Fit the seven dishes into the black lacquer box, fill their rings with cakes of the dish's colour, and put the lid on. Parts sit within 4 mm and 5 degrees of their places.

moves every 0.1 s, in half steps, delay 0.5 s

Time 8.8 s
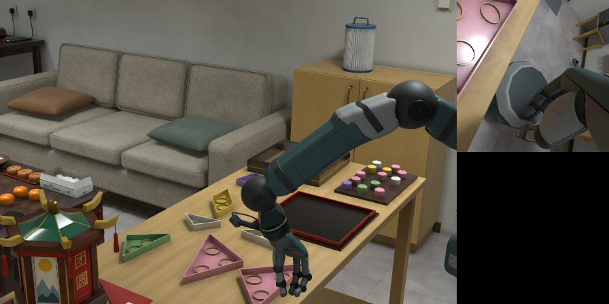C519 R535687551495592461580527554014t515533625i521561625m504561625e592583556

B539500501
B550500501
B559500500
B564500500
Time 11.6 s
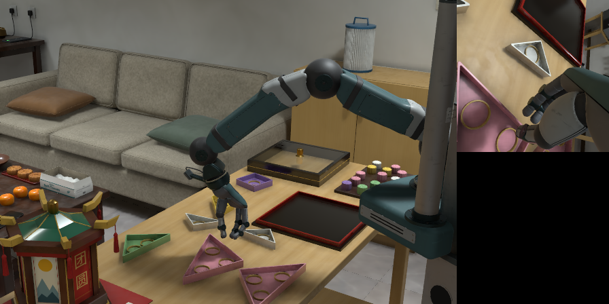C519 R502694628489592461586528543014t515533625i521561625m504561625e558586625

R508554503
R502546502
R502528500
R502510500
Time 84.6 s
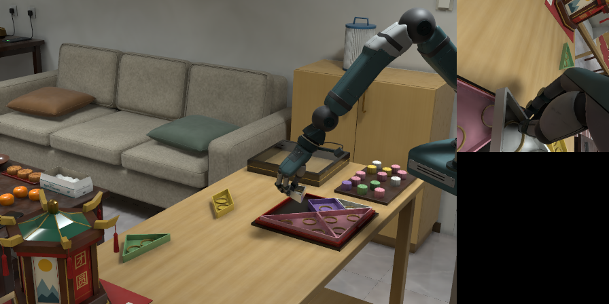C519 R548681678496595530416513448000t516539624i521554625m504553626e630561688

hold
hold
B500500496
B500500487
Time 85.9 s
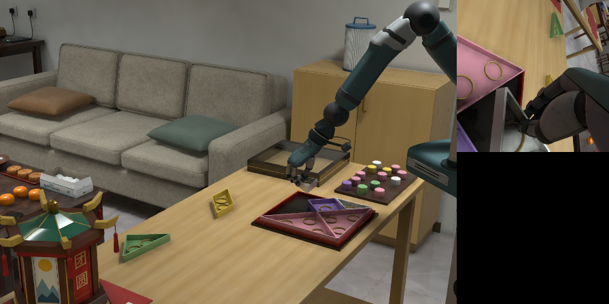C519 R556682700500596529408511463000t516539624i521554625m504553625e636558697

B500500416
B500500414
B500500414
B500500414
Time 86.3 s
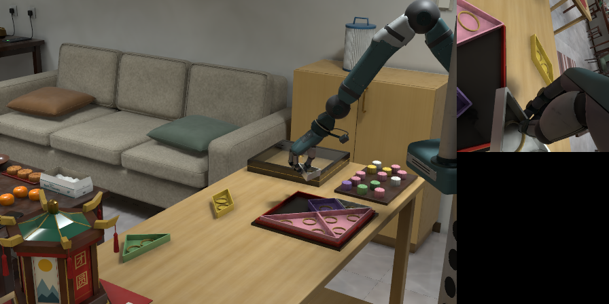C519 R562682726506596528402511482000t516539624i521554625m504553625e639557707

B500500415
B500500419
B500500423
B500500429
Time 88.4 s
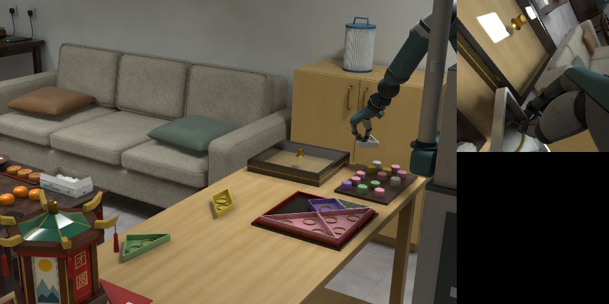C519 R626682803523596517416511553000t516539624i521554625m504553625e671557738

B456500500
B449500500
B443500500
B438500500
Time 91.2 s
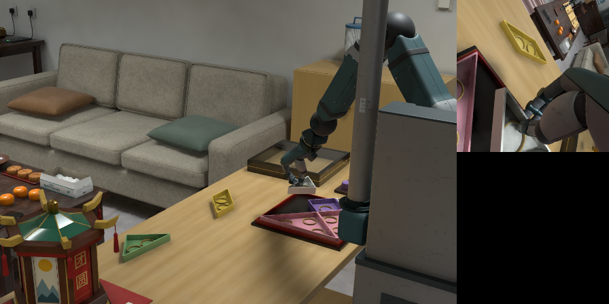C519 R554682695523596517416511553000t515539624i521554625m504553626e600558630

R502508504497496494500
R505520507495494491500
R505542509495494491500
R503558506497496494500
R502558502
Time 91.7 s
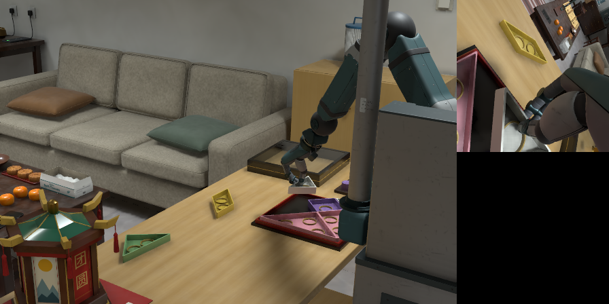C519 R555682695523596517416511553000t515539624i521554625m504553626e600557630

R502546500
R502524500500500500500
hold
hold
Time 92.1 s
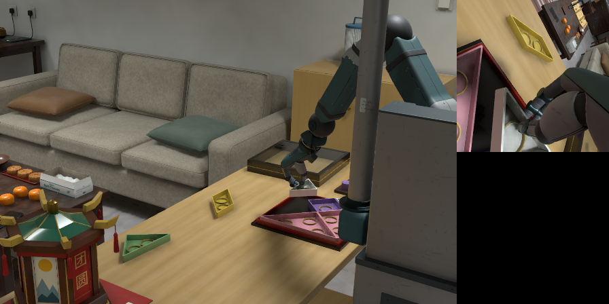C519 R555686696527595515415517550000t515539624i521554625m504553626e598560633

Rt501506498
R500500500
R498510500
R496520500500502502500
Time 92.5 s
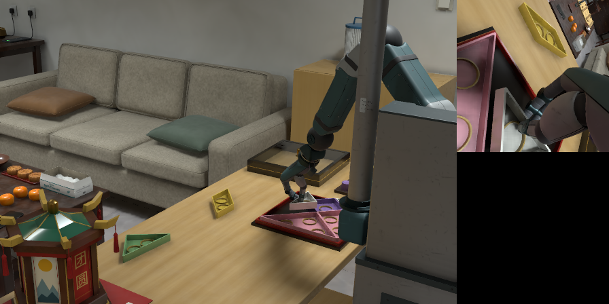C519 R556696696528595515415518549000t515539624i521554625m504553626e595566638

R496526500
R500528500
R502524498
R504520498
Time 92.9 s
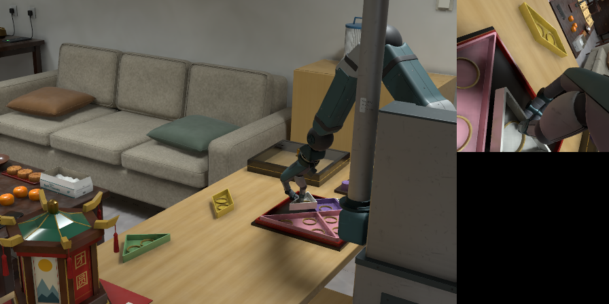C519 R556696696528595515415518549000t516539624i521554625m504553625e595566638

R502510498
R502504498
hold
hold
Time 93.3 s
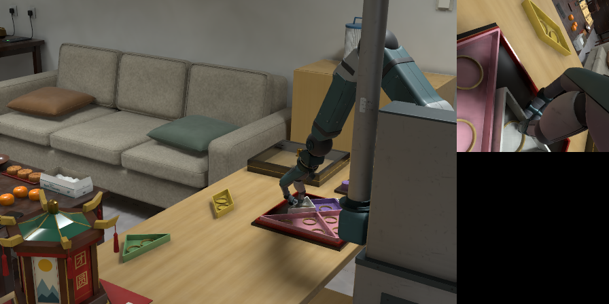C519 R555700696528595514415517550000t516539624i521554625m504553625e593569640

hold
R502500502500498498500
hold
R502500500502498498500
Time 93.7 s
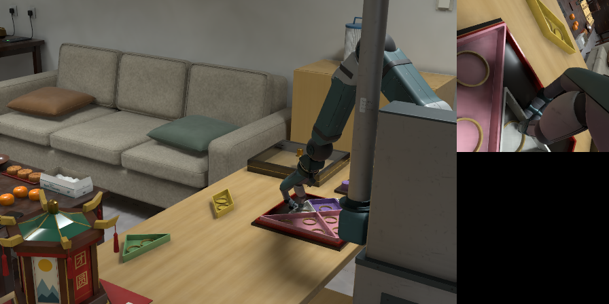C519 R556703696528595515415517550000t516539624i521554625m504553625e592571641

R500500500502498500500
hold
hold
hold
hold
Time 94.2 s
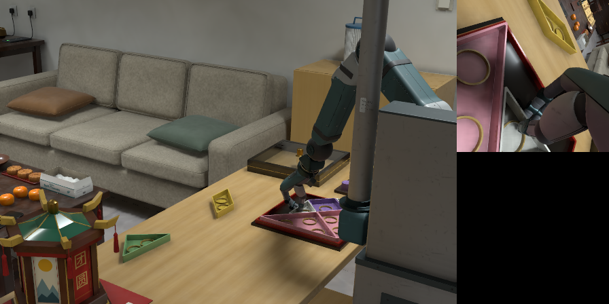C519 R556703696528595515415518549000t516539624i521554625m504553625e592571641

hold
R502500500
hold
hold
hold
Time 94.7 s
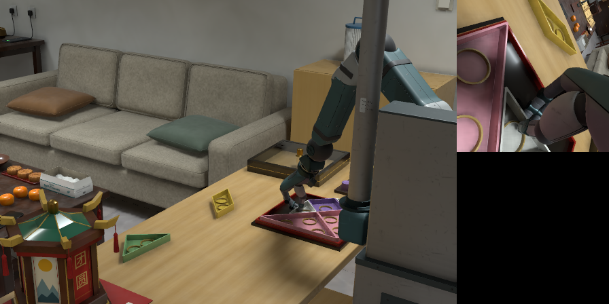C519 R556703696528595516414517548000t516539624i521554625m504553625e592571641

Rt500503499i500498499m500499499
Rt500499500i500499500m500499500
Rt500498500i500502500m500502500
Rt500496500i500504500m500505500
Rt500494500i500507500m500509500
Rt500495500i500505500m500507500
Rt500498500m500504500
hold
R500488500
R500466500t499500500
R493440507498500498500
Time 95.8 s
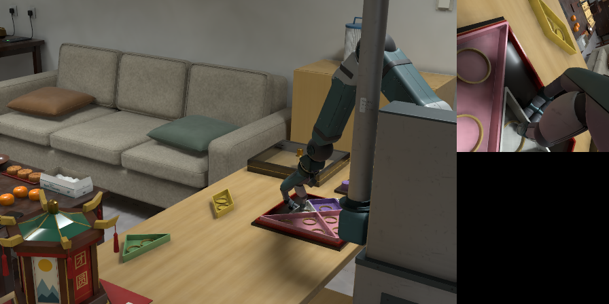C519 R556703696528595516414518548008t516535624i521558625m504557625e593571641

R478422521
R453424546496498496500
R427442569491496495500
R409468583489496493500
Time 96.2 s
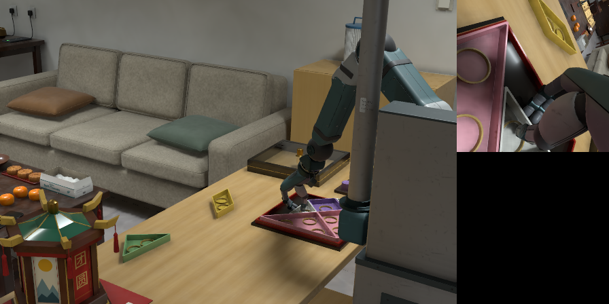C519 R556703696528595516414518548013t516533624i521561625m504561625e593570641

R400490590489496493500
R399504586489496493500
R402508578491496493500
R413508568493496495500
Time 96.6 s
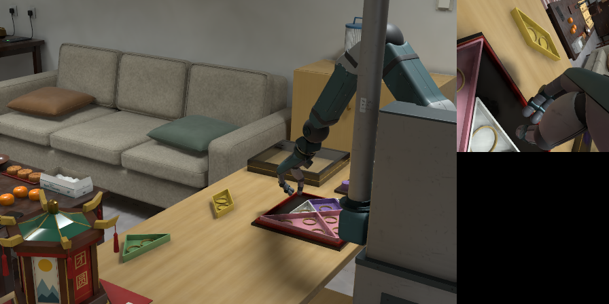C519 R551689701529595514414519548014t515532624i521561625m504561625e595565637

R432506552496496496500
R452502536498498498500
R474500517
R491498507
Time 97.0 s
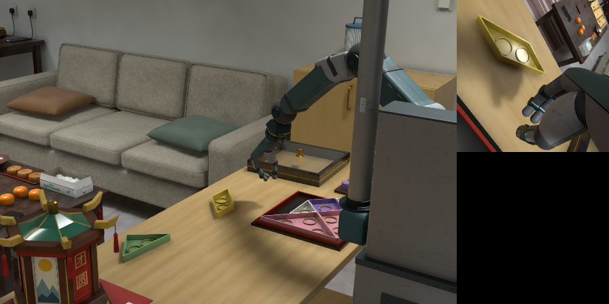C519 R532685718534594507414528543014t515532624i521561625m504561625e586581645

hold
R500498502500500500500
hold
hold
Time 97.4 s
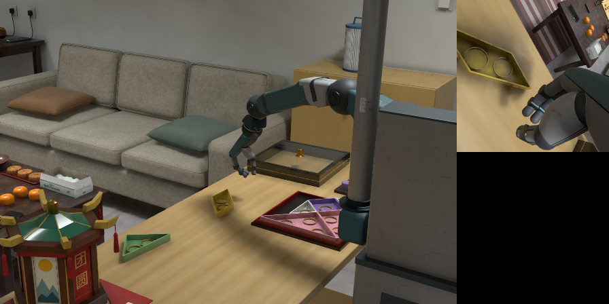C519 R517687728538593503414533539014t515532624i521561625m504561625e578605652

B502500500
B509500500
B521500500
R502500502 B534500500
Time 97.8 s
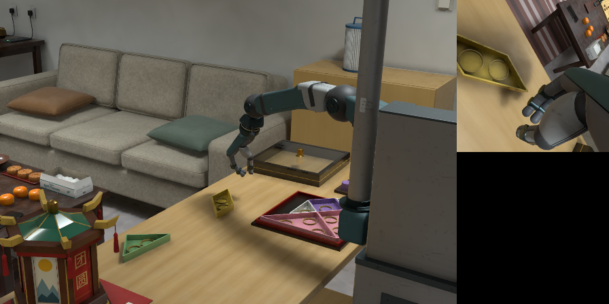C519 R516687729538593504414533539014t515532624i521561625m504561625e577608652

B546500500
B556500500
B563500500
B566500500
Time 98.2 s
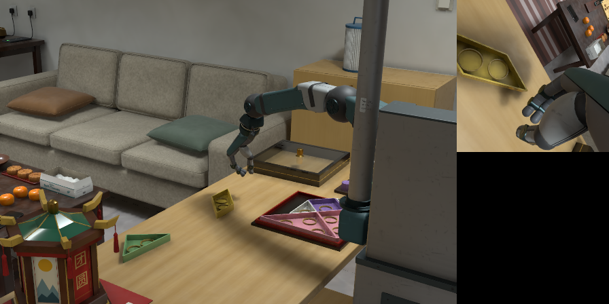C519 R517686730538593504414533539014t515532624i521561625m504561625e578608653

B567500500
B564500500
B559500500
B550500500
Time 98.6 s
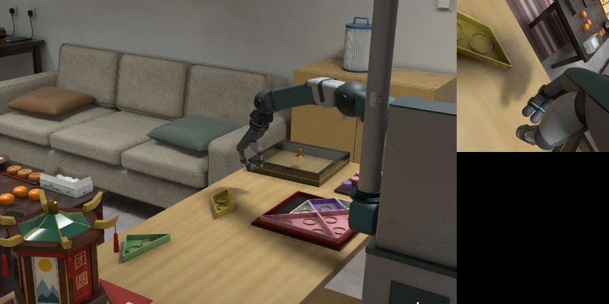C519 R526687744538593504414533539014t515532624i521561625m504561625e587608668

B540500500
B528500500
B514500500
B504500505
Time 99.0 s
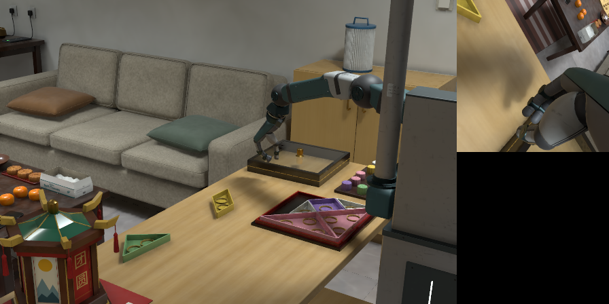C519 R541687767538593503414533539014t515532624i521561625m504561625e602608690

B499500516
B499500532
R500500500 B500500547
R498500498 B501500559
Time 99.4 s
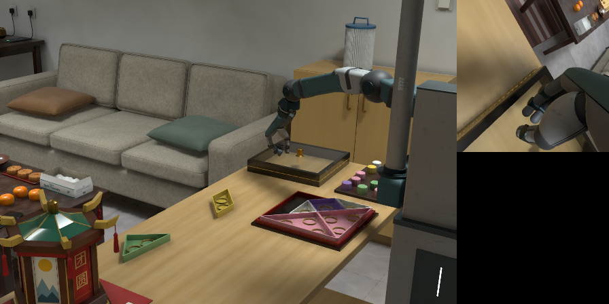C519 R551687782537593503414533539014t515532624i521561625m504561625e612608705

B500500568
R500500498500498500500 B500500574
B500500577
R500498498 B500500577
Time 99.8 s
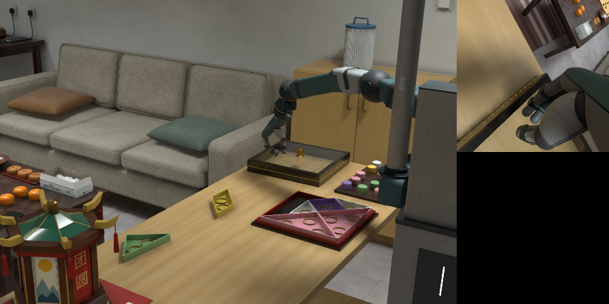C519 R545687778537593505413533536014t515532624i521561625m504561625e609608704

B500500573
B500500565
B500500555
R502500502 B500500542
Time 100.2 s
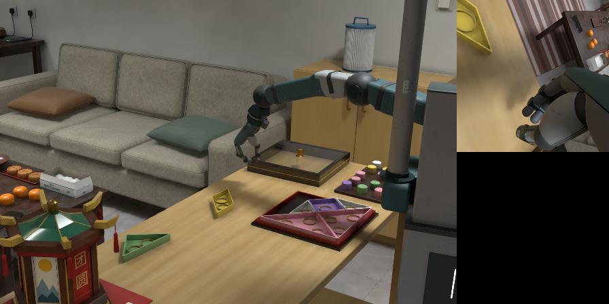C519 R519687754536593512408533519014t515532624i521561625m504561625e596608694

R502500502 B500500528
B500500513
R500500504
hold
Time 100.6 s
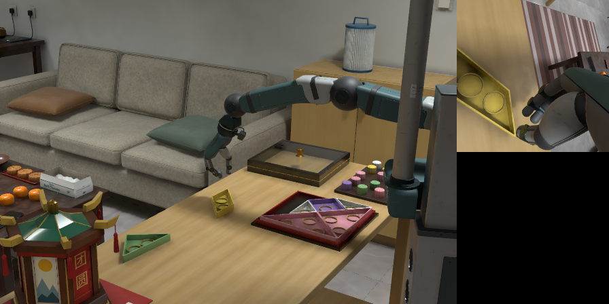C519 R495687723533593519406533499014t515532624i521561625m504561625e584608679

hold
hold
R505510505500502500500
R509524511
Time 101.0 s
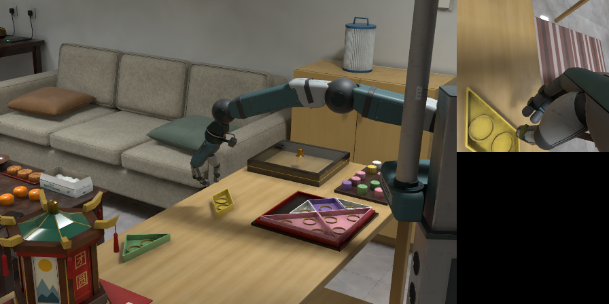C519 R488687708531593522406533490014t515532624i521561625m504561625e579608673

R509536511
R504536504
R500524500
R500508500
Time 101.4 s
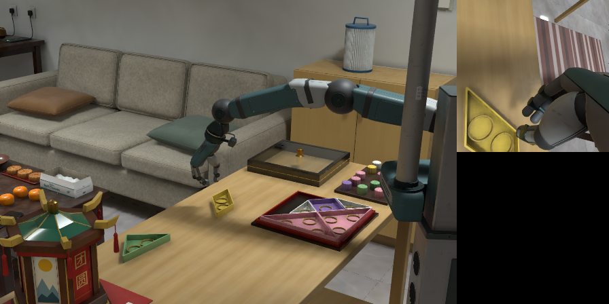C519 R488687709531593522406533490014t515532624i521561625m504561625e579609673

hold
hold
R500500500
hold
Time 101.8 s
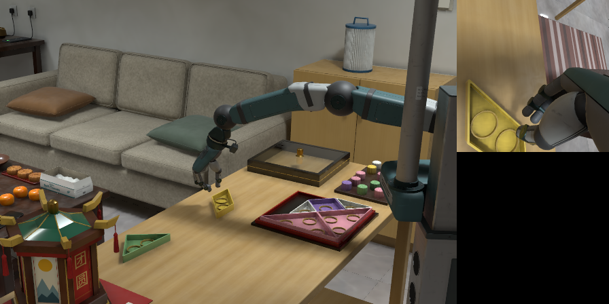C519 R489693711531592522406534491014t515532624i521561625m504561625e579611674

R500512500
R500532498
R500548498500502498500
R500550500
R500538500500500500500
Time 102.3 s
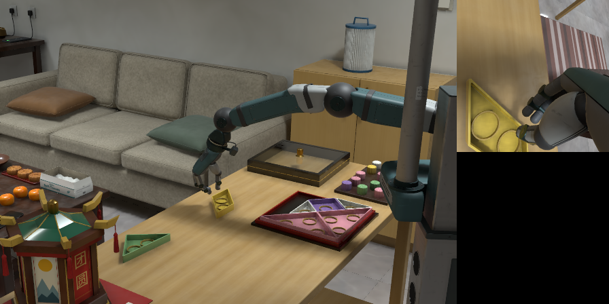C519 R489694711531593522406533491014t515532624i521561625m504561625e579611674

R500518500
hold
hold
Rt500505500i500495500m500495500
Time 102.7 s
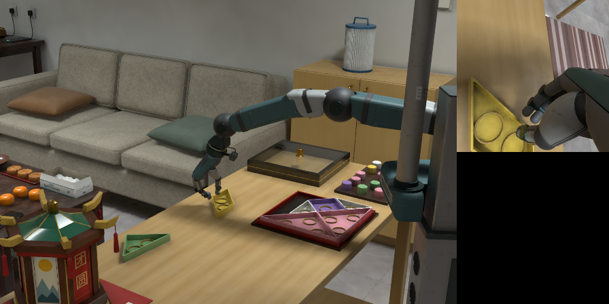C519 R489699710531592522406534492014t515532624i521561625m504561625e579616674

hold
Rt500505500i500495500m500495500
Rt500505500i500494500m500495500
Ri500495500m500495500
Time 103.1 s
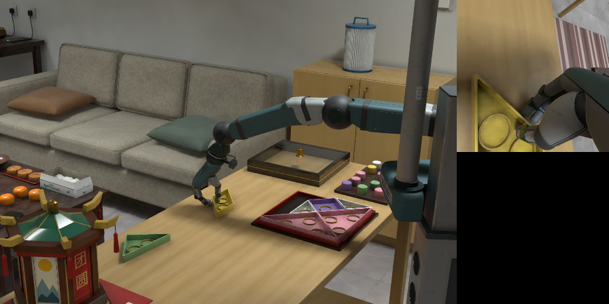C519 R489705710532592522406534492014t515532624i521561625m504561625e578620674

Rt500501500m500497500
Rt501505498i499497498m500499499
Rt501511496i499494497m500498498
R502498500t502515494i499493496m500497497
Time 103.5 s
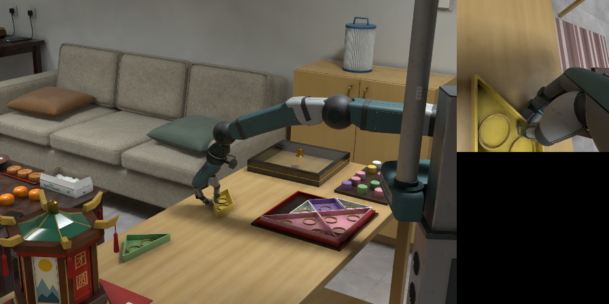C519 R489704710531592522406534492004t515537624i521556626m504556625e578620674

R500486500t501513495
R500466500t501513496i500491497m500496498
R502440498
R507422495500502500500
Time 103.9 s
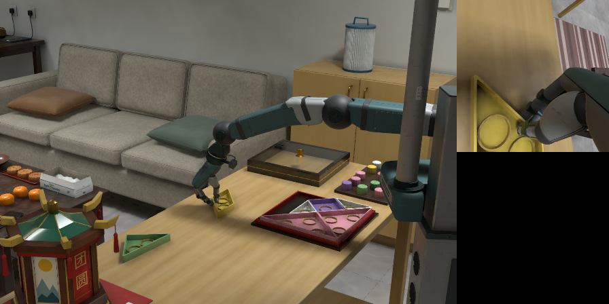C519 R489704710531592522406534492001t515537625i521553626m504554626e578620674

R518412486500504502500
R531412476498504504500
R550428464499506506500
R565450454499508506500
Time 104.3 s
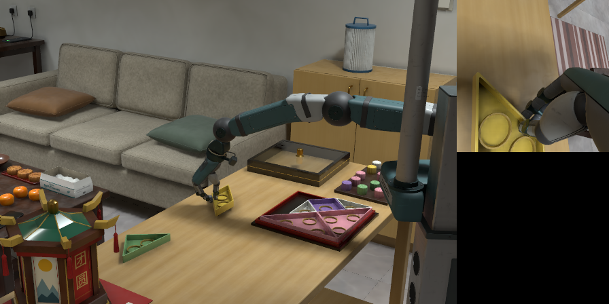C519 R489700710531592522406534492000t515539624i521554625m504554625e578618674

R582476442497510508500
R593494435497512508500
R592504439497510508500
R579506449497508506500
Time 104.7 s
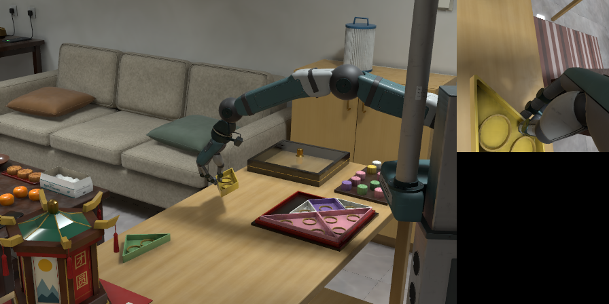C519 R494683707529593521405531494000t515539624i522553626m504554625e582598672

R558506463496506504500
R541504475496506502500
R523502487
hold
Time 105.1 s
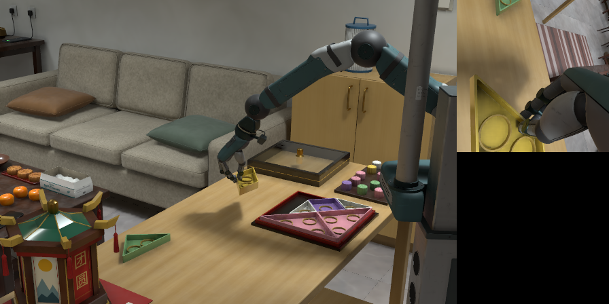C519 R510679695524596517403524500000t515539624i522553626m504554625e593574666

hold
hold
B500500497
B500500487
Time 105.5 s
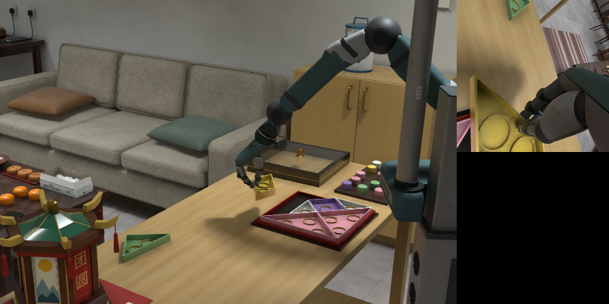C519 R521680688521597515402520504000t515539624i522553626m504554625e601564662

B500500472
R502498502500500500500 B500500455
R502498504 B500500442
B500500433
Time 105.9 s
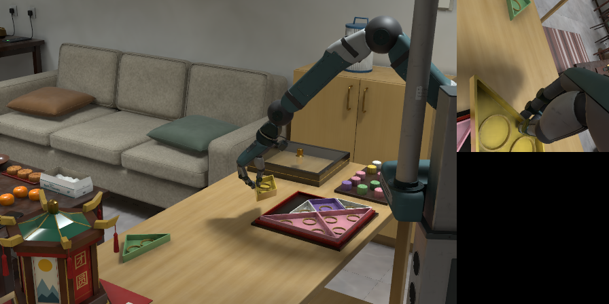C519 R522680688521597514402521504000t515539624i522553626m504554625e601564662

B500500427
B500500423
B500500423
B500500426
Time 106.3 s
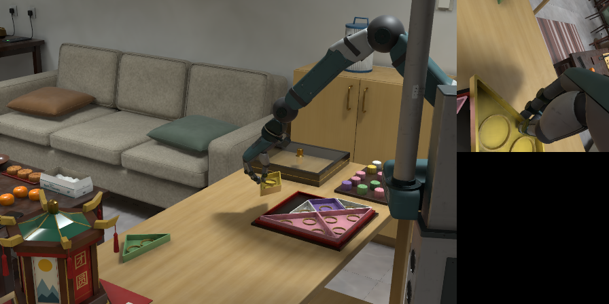C519 R528680700522597512403521513000t515539624i522553626m504554625e604564666

B500500433
B500500443
B500500456
B500500470
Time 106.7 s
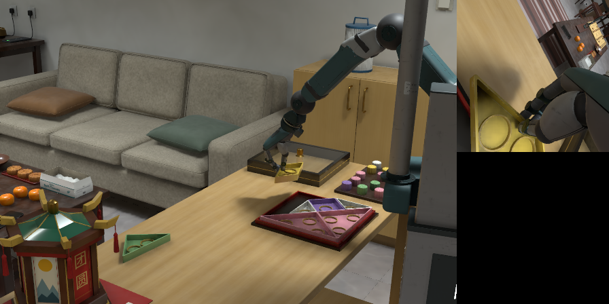C519 R546680726525597507408521533000t515539624i522553626m504554625e613564676

B500500486
R498500498 B496500497
B488500501
B477500501
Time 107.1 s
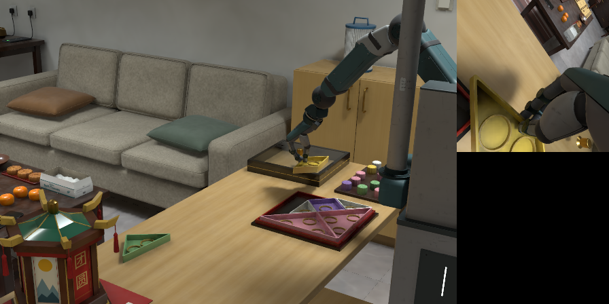C519 R565680744525597503416521549000t515539624i522553626m504554625e623564684

B466500500
B457500500
B449500500
B441500500
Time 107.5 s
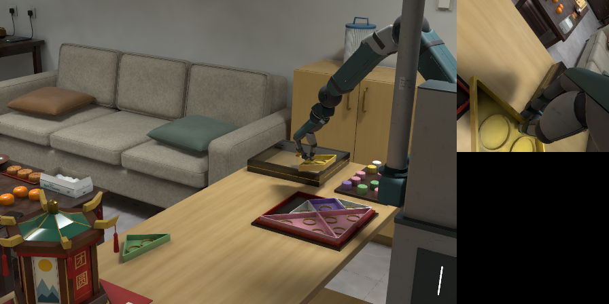C519 R569680747525597502417521553000t515539624i522553626m504554625e625564685

B435500500
B431500500
B429500500
B428500500
